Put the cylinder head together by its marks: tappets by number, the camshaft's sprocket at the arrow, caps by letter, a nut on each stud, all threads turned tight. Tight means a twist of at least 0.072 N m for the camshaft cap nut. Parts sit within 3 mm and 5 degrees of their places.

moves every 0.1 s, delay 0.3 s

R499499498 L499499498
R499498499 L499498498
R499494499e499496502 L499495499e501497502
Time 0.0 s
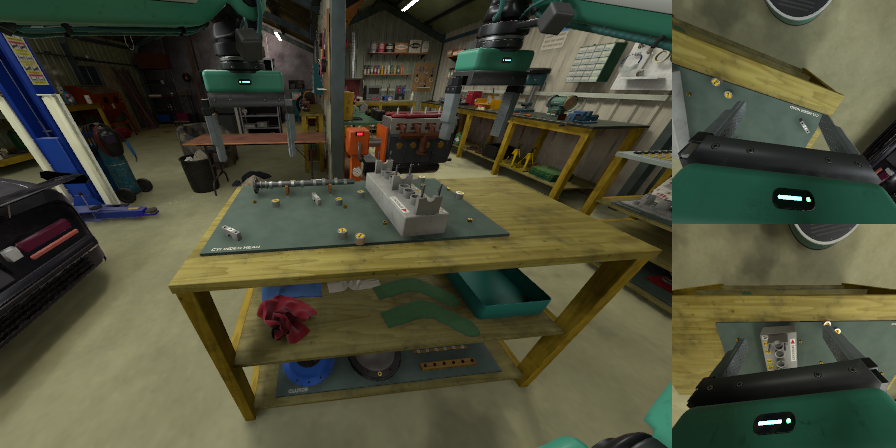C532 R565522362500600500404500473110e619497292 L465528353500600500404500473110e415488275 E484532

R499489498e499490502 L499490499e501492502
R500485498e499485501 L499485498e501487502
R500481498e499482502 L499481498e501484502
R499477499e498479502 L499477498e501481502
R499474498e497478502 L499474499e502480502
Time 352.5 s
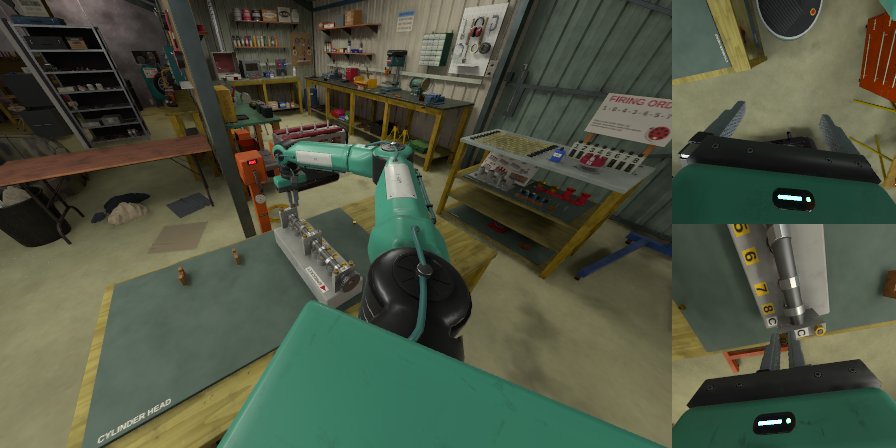C539 R459625434500600500414500449012e537560385 L395525193500600500517500401110e415505109 E434538

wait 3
R500500499500516500500e498496500 Le499500501
R500500499500532500500
R500500499500544500500
R500500499500550500500
R500500499500553500500
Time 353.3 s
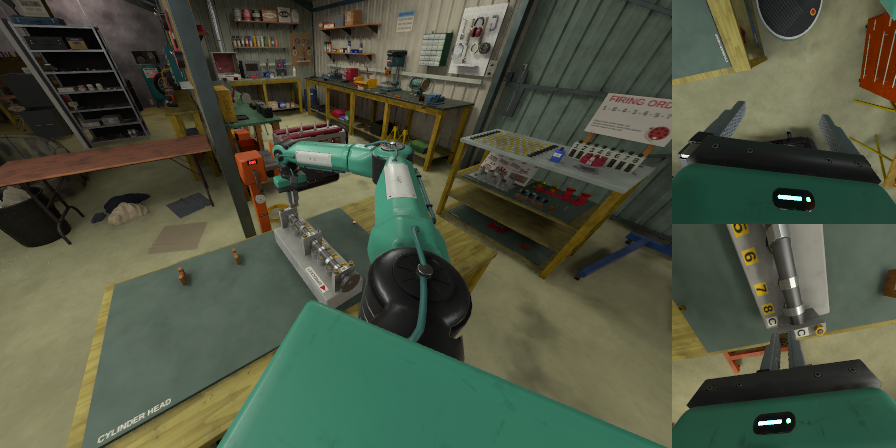C539 R459625434500600500410500456011e537559385 L395525193500600500517500401110e415505109 E434538

R500500499500554500500
R500500499500554500500
R500499499500554500500e498497500 Le499500501
R501499499500555500500
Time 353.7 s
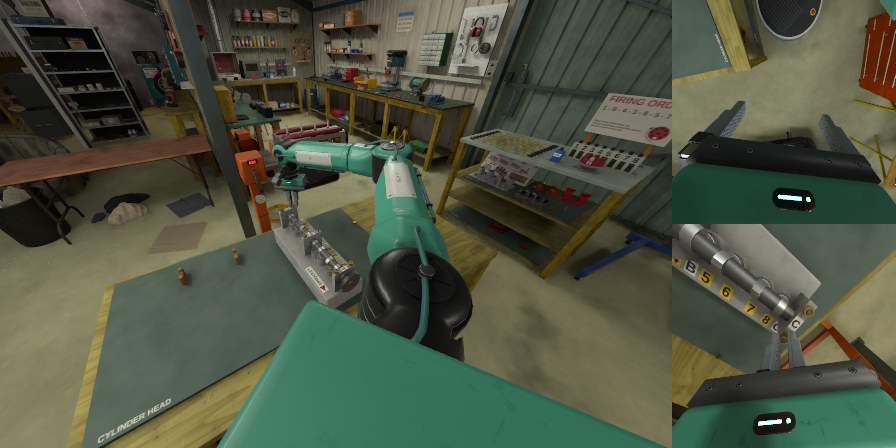C539 R459625434500600500402500521011e537559385 L395525193500600500517500401110e415505109 E434538

R501499499500555500500
R501499499500554500500
R500499499500553500500
R500499499500553500500
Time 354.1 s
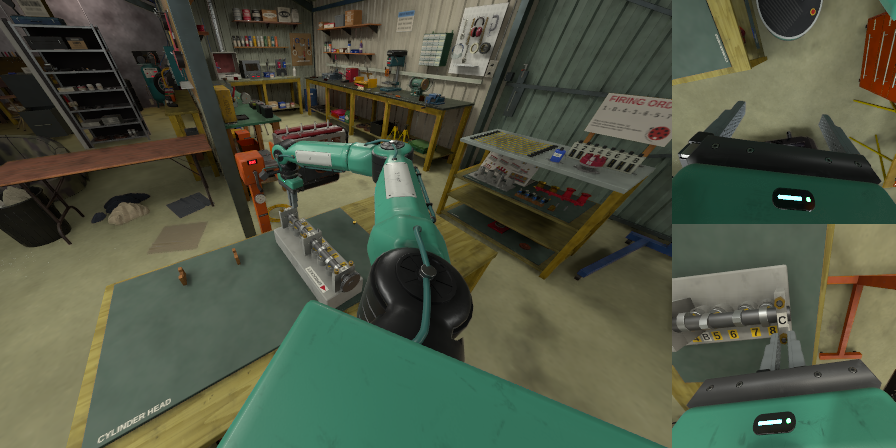C539 R459625434500600500445500584011e537559385 L395525193500600500517500401110e415505109 E434538

R500499499500553500500e498498499
R501499499500553500500
R501499499500554500500
R501499499500553500500
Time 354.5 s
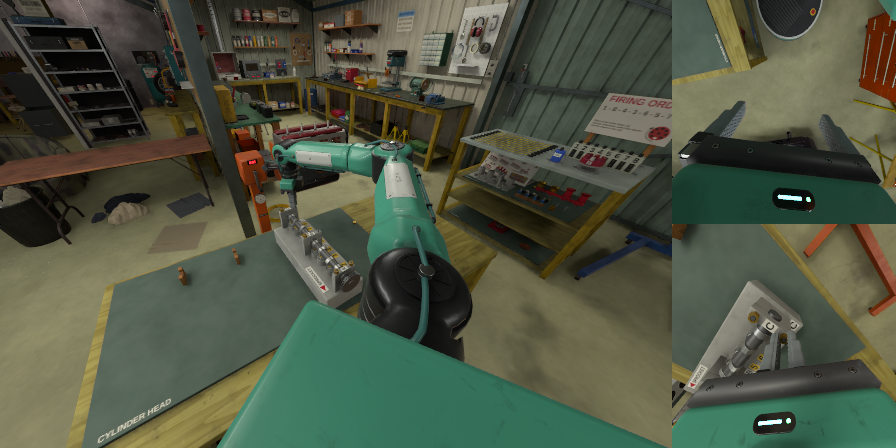C539 R459625434500600500519500598011e537559385 L395525193500600500517500401110e415505109 E434538

R500499498500553500500
R500499498500553500500e497498500
R500499498500554500500
R500499498500554500500
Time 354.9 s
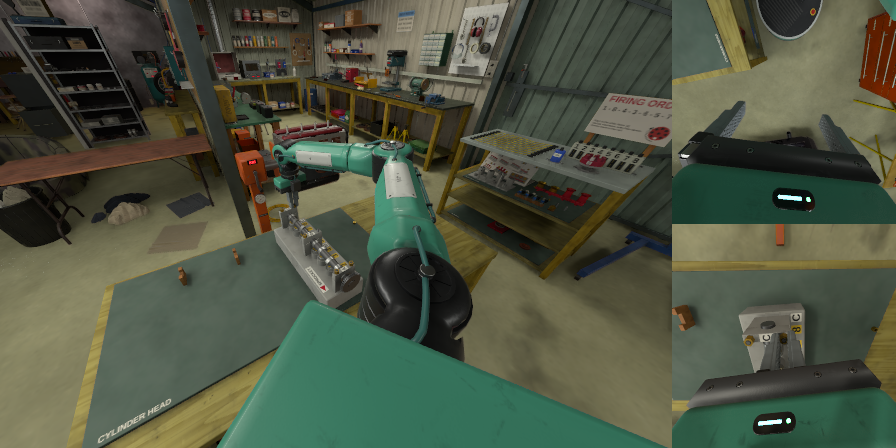C539 R459625434500600500576500565011e537559384 L395525193500600500517500401110e415505109 E434538

R500499498500553500500
R500499498500554500500
R500499498500553500500
R500499499500553500500e497497500 Le499501501
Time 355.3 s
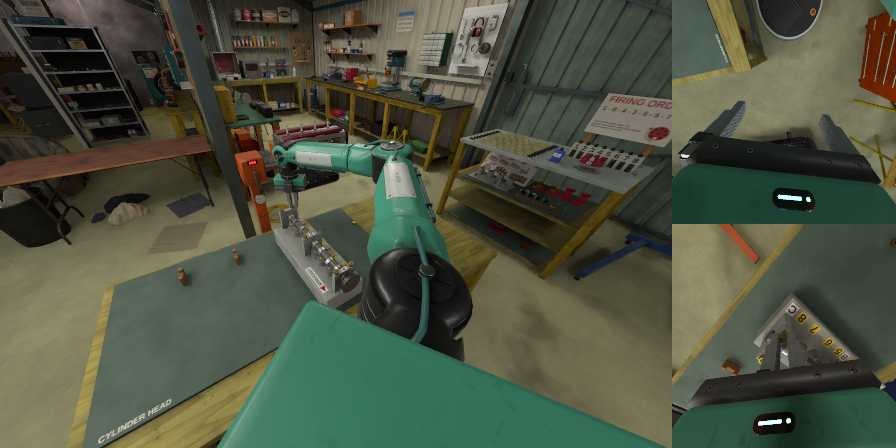C539 R459625434500600500600500494011e537559384 L395526193500600500517500401110e415505109 E434538

R500499499500551500500 Le503498501
R500499499500546500500
R500499499500538500500
R500499499500530500500
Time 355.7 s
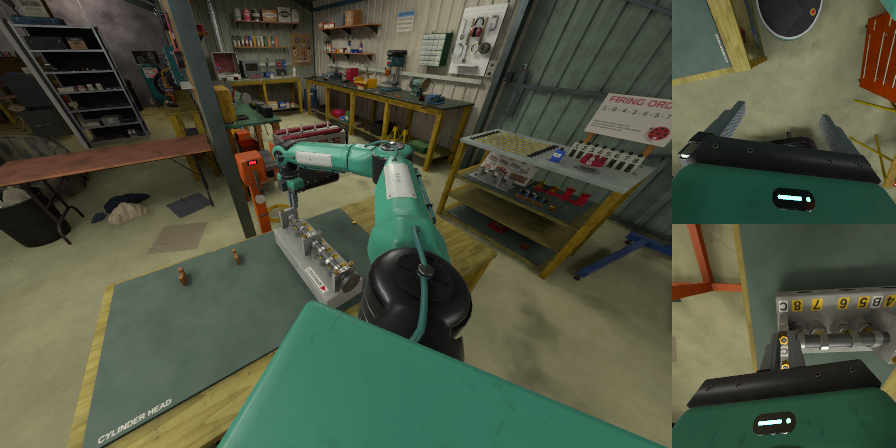C539 R459625434500600500560500420011e537559384 L395526193500600500517500401110e415505109 E434538

R500499499500523500500
R500499499500515501500
R500499499500510501500
hold
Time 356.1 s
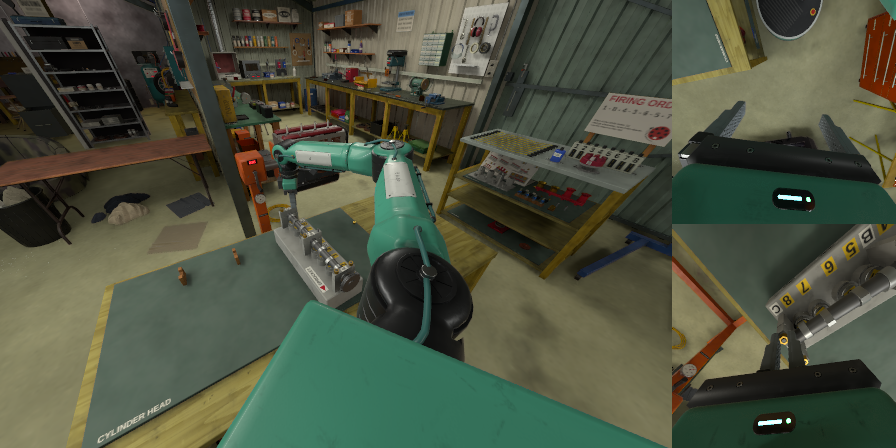C539 R459625434500600500512500401011e537559384 L395525193500600500517500401110e416504109 E434538

hold
hold
R500499499500501500510
hold
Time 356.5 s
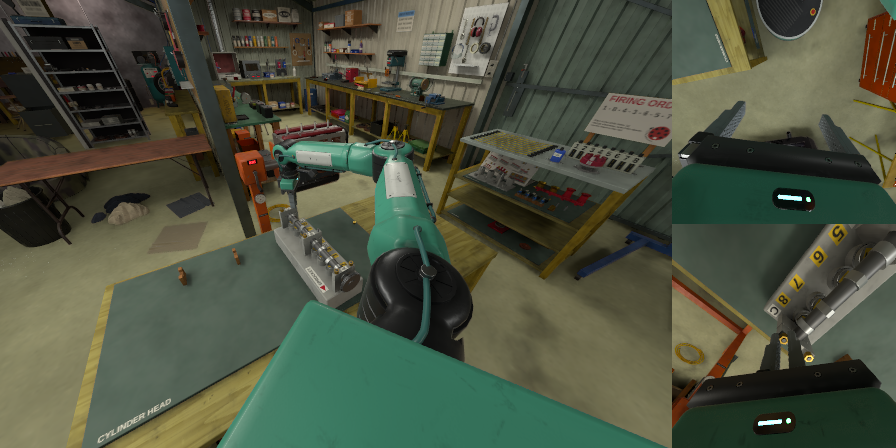C539 R459625434500600500492500400012e537559384 L395525193500600500517500401110e416504109 E434538

hold
hold
R501495498
R501489498
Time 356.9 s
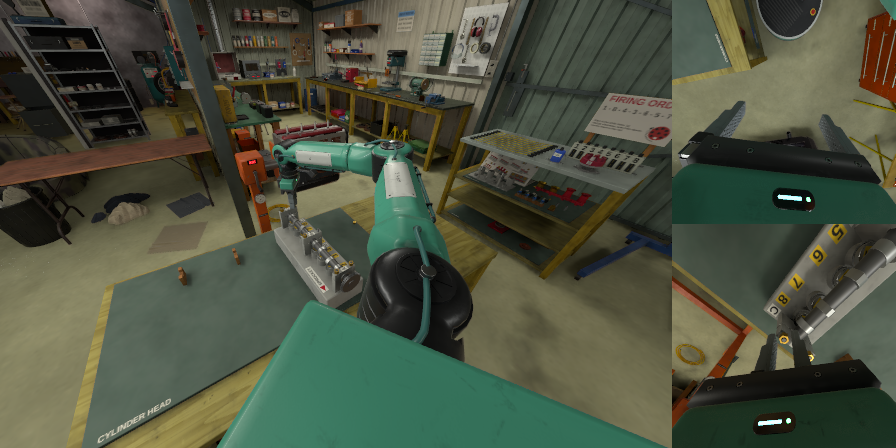C539 R459625434500600499491499400022e537559384 L395525193500600500517500401110e416504109 E434538

R505484500500497500500
R512482502500492500500
R520485505500487500505
R525490506500484500500
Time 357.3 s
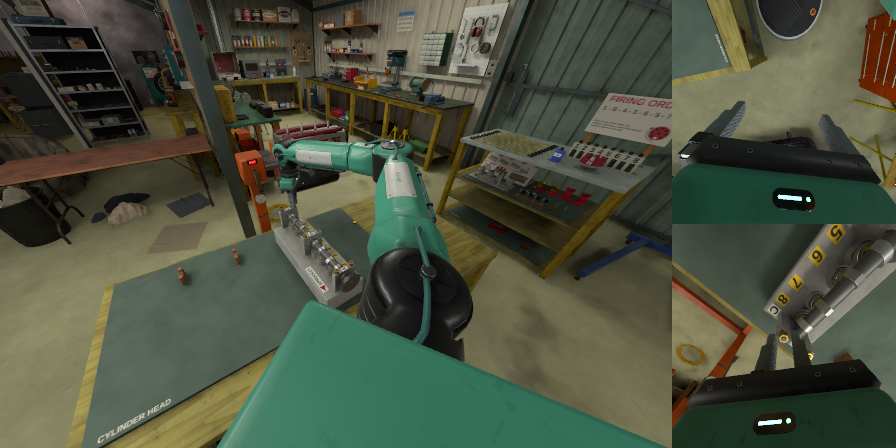C539 R459623434500600500491499400022e538558384 L395525193500600500517500401110e416504109 E434538

R529494508501482500500
R531498509501481500500
R532501509500481500500
R533503509500481500500
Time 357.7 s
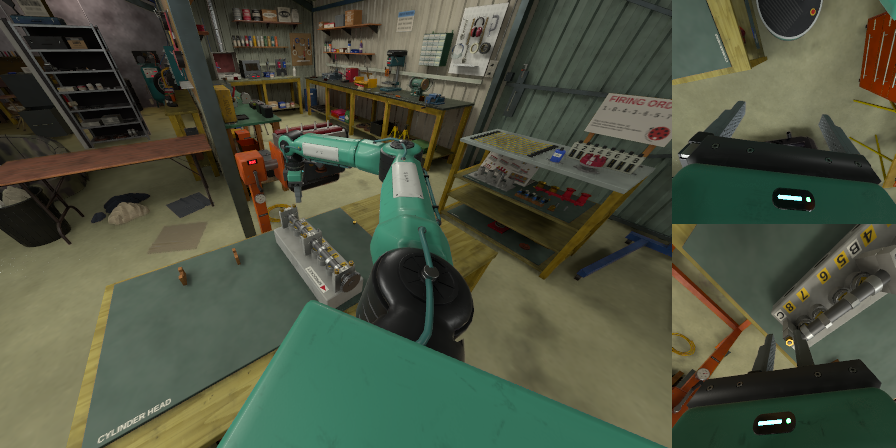C539 R466618436500600499507499400027e543558383 L395525193500600500517500401110e416504109 E434538

R533505510500481500500
R534507510500481500500
R534508509500481500500
R533510509501481500500
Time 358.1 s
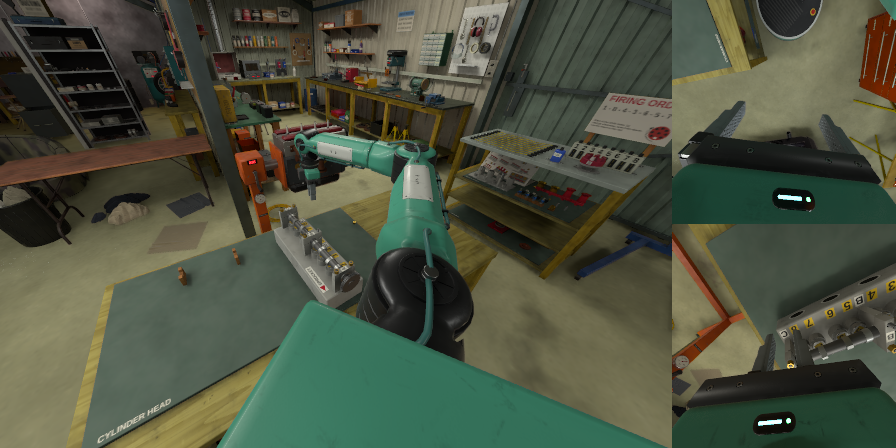C539 R479618441500600500534500406027e551559381 L395525193500600500517500401110e416504109 E434538

R533512509501481500500
R532513509500482500500
R531514509500481500500
R530516509501481500500
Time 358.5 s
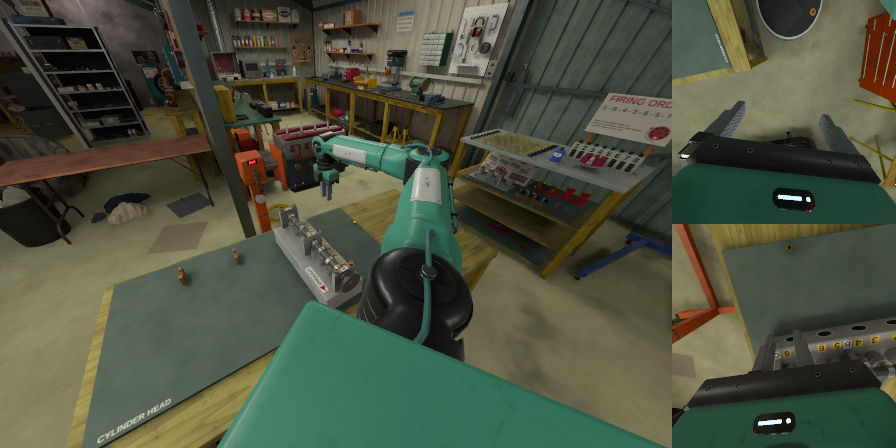C539 R493622445500600500559500419027e558561379 L395525193500600500517500401110e416504109 E434538

R529519508501481500500
R528521507500481499500
R526522507500481500500
R524524507501481500500
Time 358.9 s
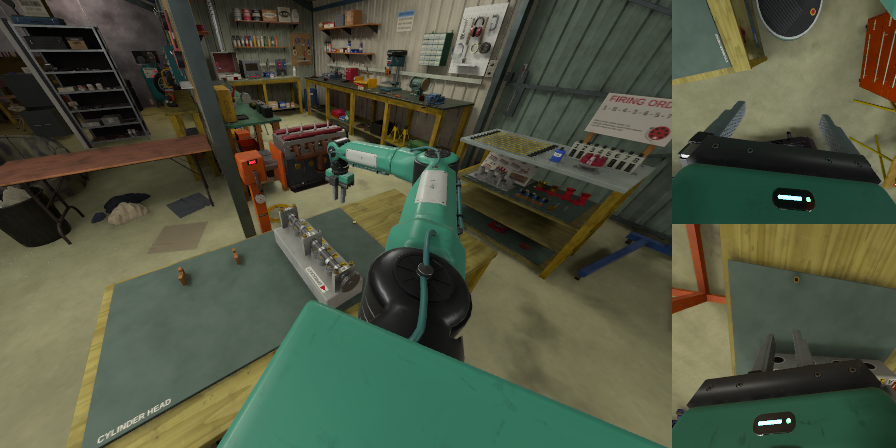C539 R506629450499600500579500438027e563561377 L395525193500600500517500401110e416504109 E434538

R520527505501481500500
R516529504501482500500
R512530503500484500500
R508529501500489500500
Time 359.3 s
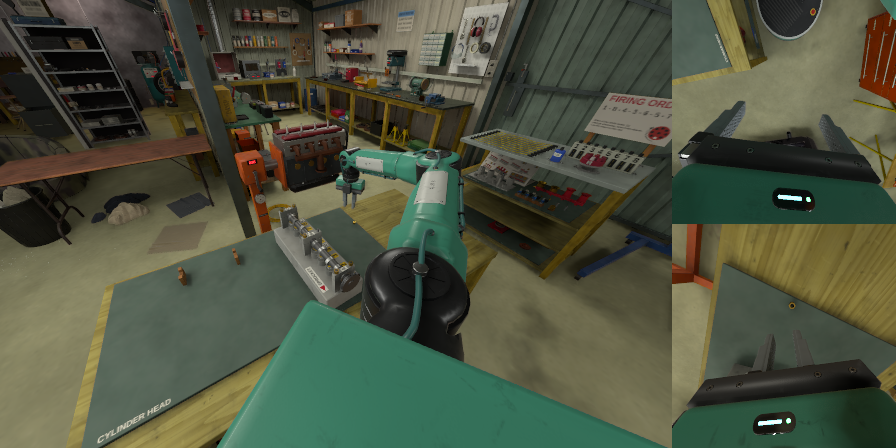C539 R515638453500600499591500459027e564562376 L395525193500600500517500401110e416505109 E434538

R504524500
R502515499501498500500
R500507499
R500502499
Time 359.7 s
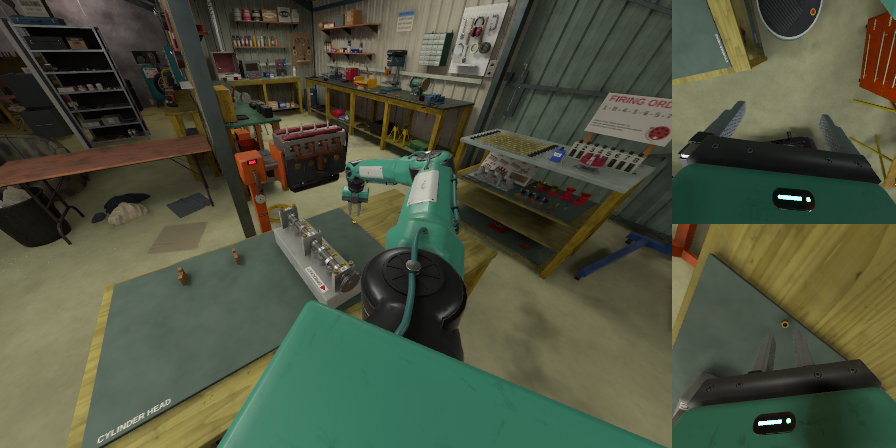C539 R522652455500600499599500484027e561563378 L395525193500600500517500401110e416505109 E434538

R500500498
hold
R501499499
hold
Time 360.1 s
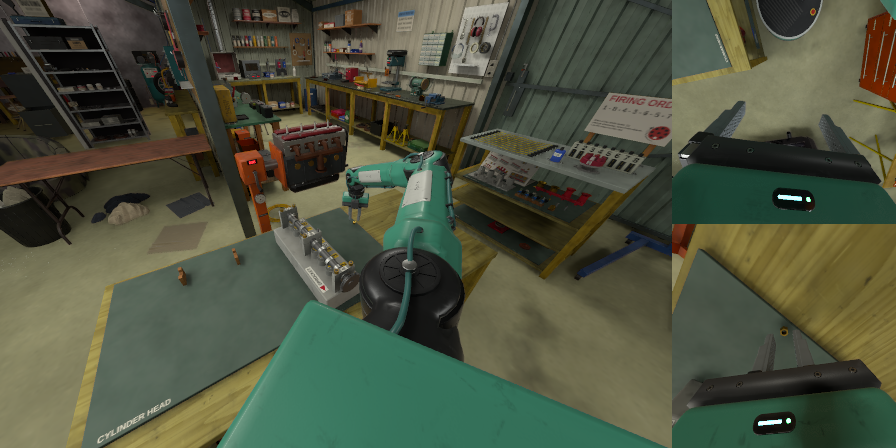C539 R522657455500600500599500486027e559563378 L395525193500600500517500401110e416505109 E434538

hold
hold
R501504499500501500500
R501510500500502500500
R501512500500502500500
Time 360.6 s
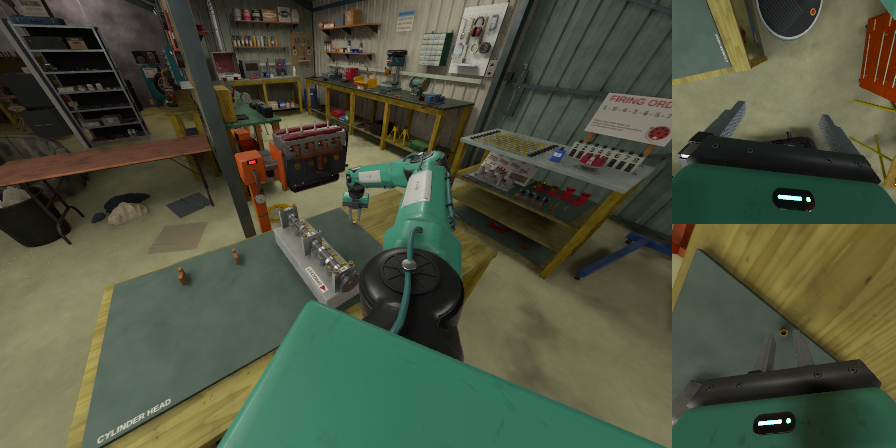C539 R522657455500600500599500485027e559563378 L395525193500600500517500401110e416505109 E434538

R501511499
hold
hold
R501498499
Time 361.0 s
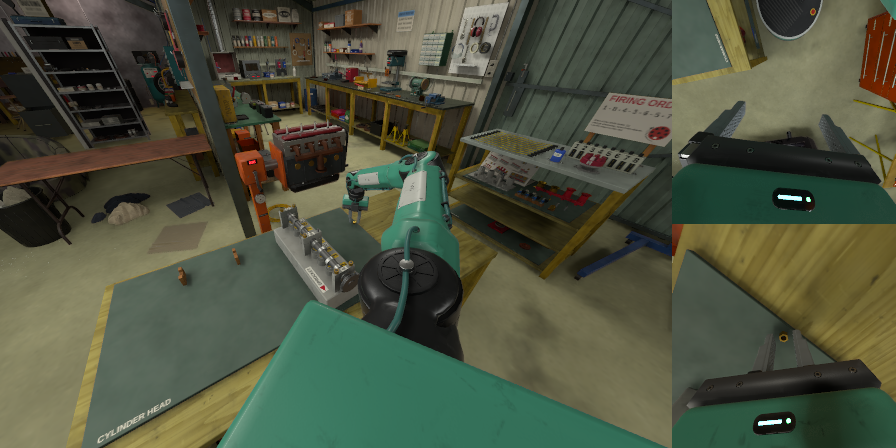C539 R523662455500600500599500483027e557564379 L395525193500600500517500401110e416504109 E434538

R501499499500500500473
R500499499
hold
hold
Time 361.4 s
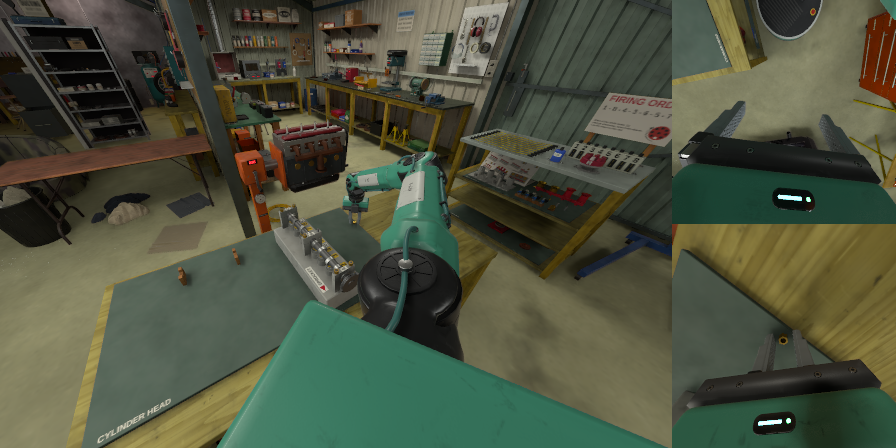C539 R523663455500600500599500483027e556564380 L395525193500600500517500401110e416505109 E434538

hold
hold
R501492499
R501485498500499500500
R499474496500496500500
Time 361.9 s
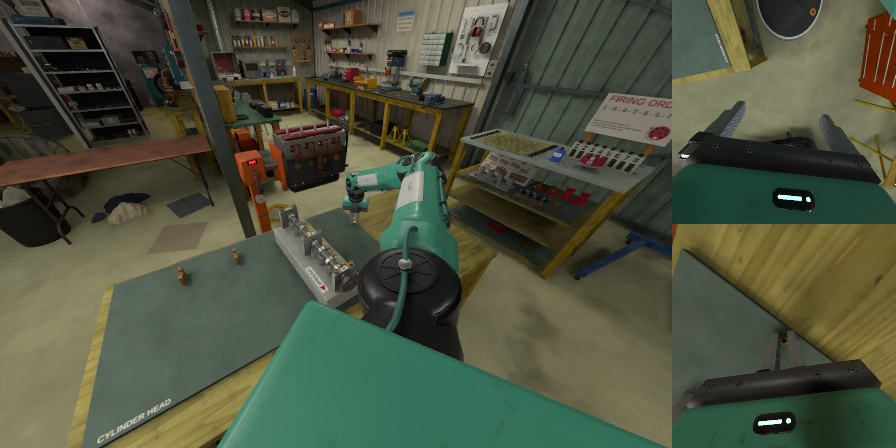C539 R523663455500600500599500483011e556564380 L395525193500600500517500401110e416504109 E434538

R498465494500491500500
R497463492500486500500
R495467490500483500500
R493470488500481500500
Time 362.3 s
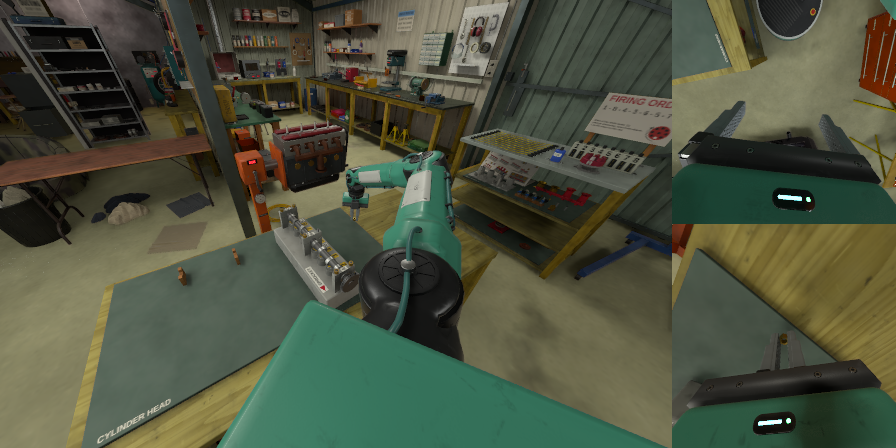C539 R522655455500600500599500487011e559563378 L395525193500600500517500401110e416505109 E434538

R492471486500481500500
R491472484500481500500
R490474482500481500500
R489475480500481500500
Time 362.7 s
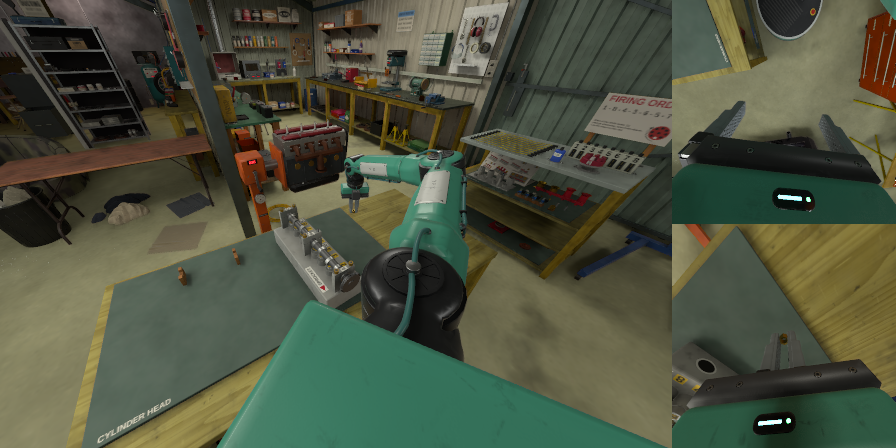C539 R520644452500600500600500509011e566561375 L395525193500600500517500401110e416504109 E434538

R488477479499482500500
R487478478499481500500e508502496
R487480478500481500500e507503496
R486481477500481501500e507502496
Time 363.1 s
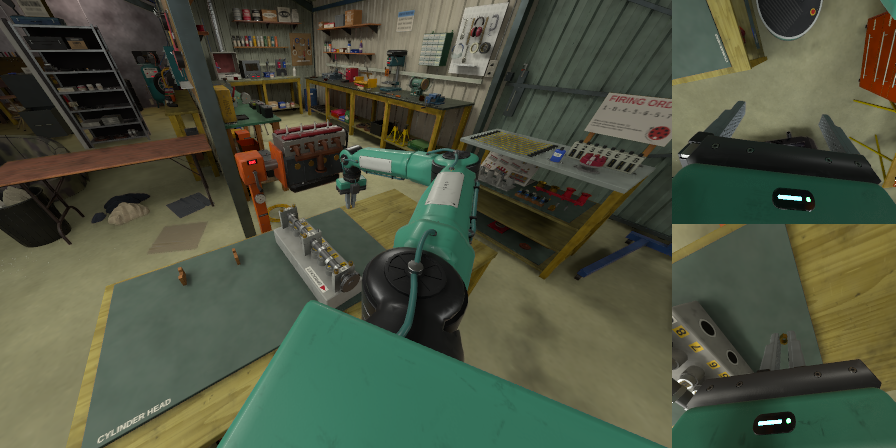C539 R516633445500600501593499536011e572560372 L395525193500600500517500401110e416504109 E434538

R486481476500481501500e506500496
R486483475500481500500e504500498
R486484475500482500500e502500497
R485485474499482500500e501500498
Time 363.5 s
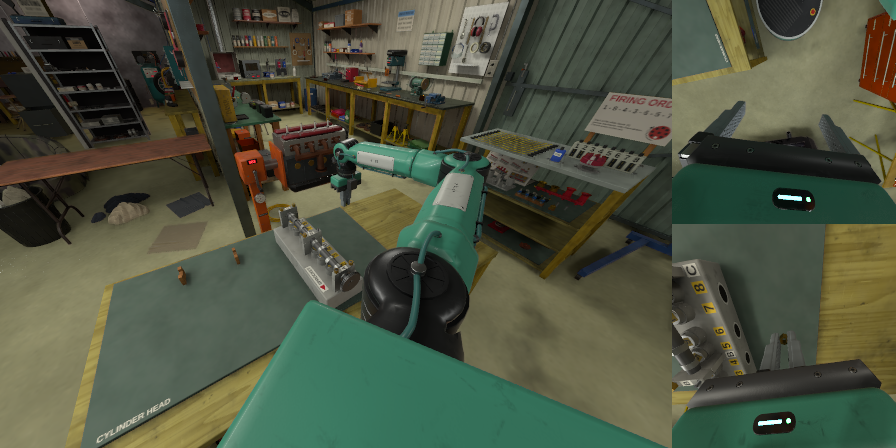C539 R510624436500600500580500560011e576560370 L395525193500600500517500401110e416504109 E434538

R485486474499481500500e500501500
R485488474500481500500
R485489474500481500500
R485490474500481500500
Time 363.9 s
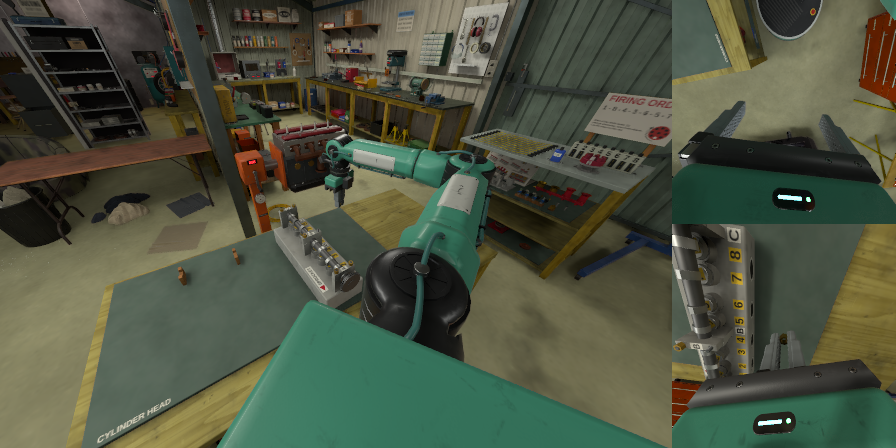C539 R503618425500600500558500581011e578561369 L395525193500600500517500401110e416504109 E434538

R484491474500481500500
R485493474500481500500
R485494474499482500500
R486497475499481500500
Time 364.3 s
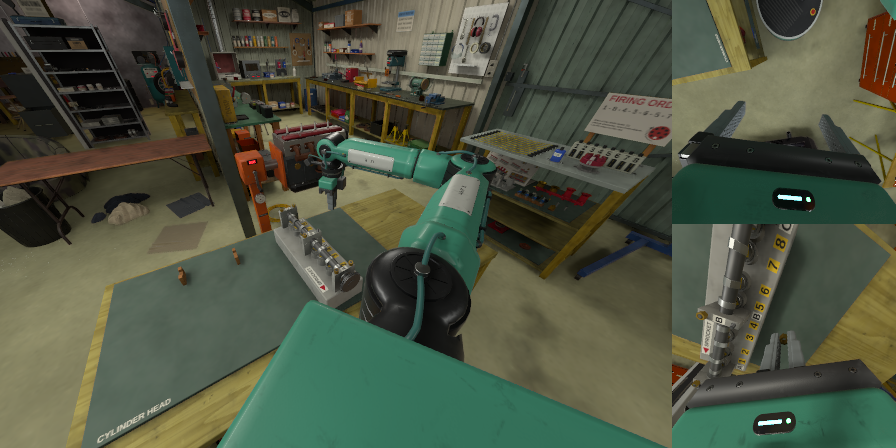C539 R497614414500600500534500594011e578561369 L395525193500600500517500401110e416504109 E434538

R486499476500481500500
R487502478500482500500
R488505479500482500500
R491511484500487500500
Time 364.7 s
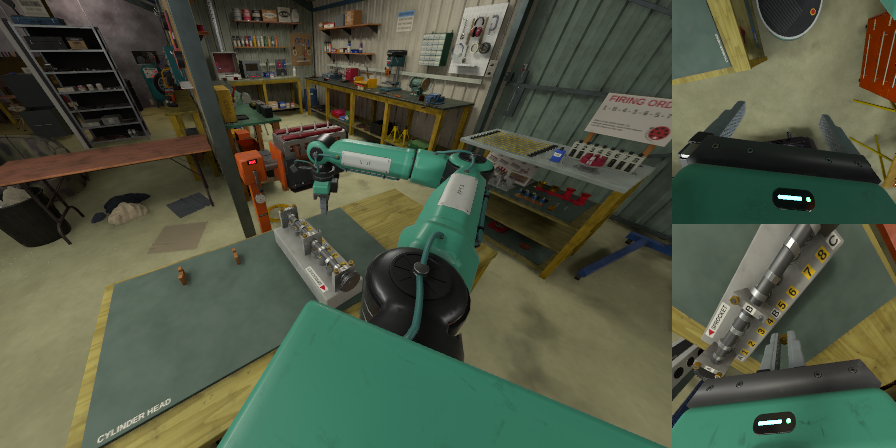C539 R490612405500600500507500600011e577560370 L395525193500600500517500401110e416504109 E434538

R495516490500492500500
R498515495
R500510497
R501505499
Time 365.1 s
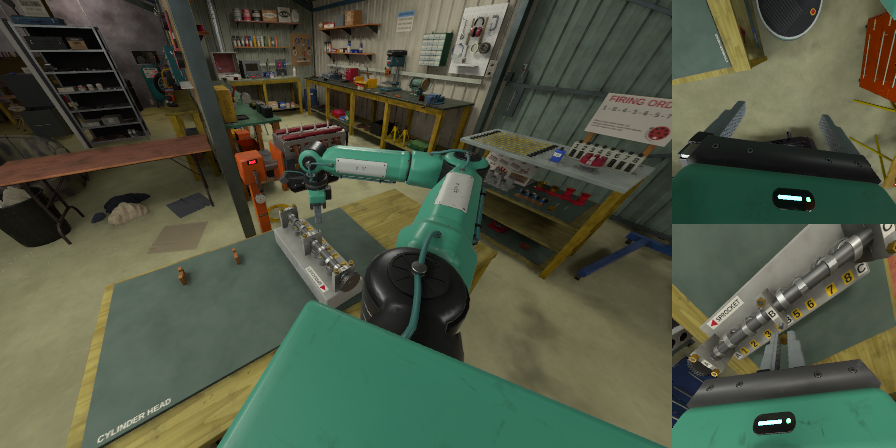C539 R486616397500600500485500599011e575560371 L395525193500600500517500401110e416504109 E434538

R501502499
hold
hold
hold
